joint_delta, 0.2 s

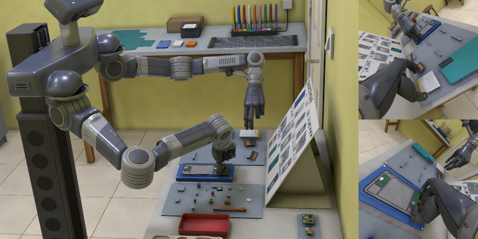R joints 29 70 -82 75 97 -67 -52, 500 -25 14, -1 1 -100, -2 100 1, 26, tips 16 19 107, 16 75 108, 6 43 69, -10 42 61, -22 40 55. L joints 34 77 -64 37 100 -95 -90, 591 258 58, 0 -3 -100, 5 100 -3, 65, tips 15 -7 124, 24 -87 126, 6 -87 125, -10 -41 66, -22 -39 60. Torso joints 494. Base. Camera 700 -1602 895, -19 90 -40, 98 17 -8

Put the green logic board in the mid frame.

R500504494493518503492497t500502500i500498499m500500500r500500500l500500500 L500501500501500499501501t500500500m500500500r500500500l500500500 T499
